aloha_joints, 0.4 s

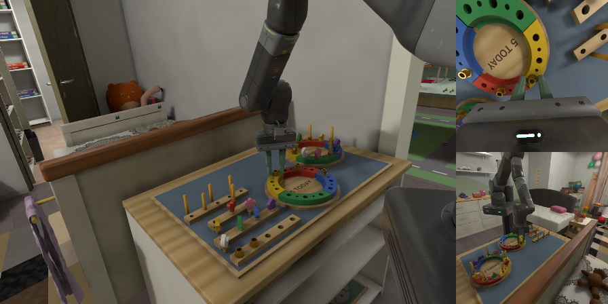R joints -48 65 80 0 35 26, 466 356 55, 0 0 -100, -37 93 0, 26. Torso joints 421. Base. Camera -276 232 439, 87 32 -39, 31 -95 -9
[-0.840, 1.142, 1.394, 0.000, 0.603, 0.459, 0.23, 0.421, 0.000, 0.000, 0.000]

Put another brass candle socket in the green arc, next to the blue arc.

[-0.908, 1.042, 1.525, -0.001, 0.571, 0.527, 0.23, 0.421, 0.000, 0.000, 0.000]
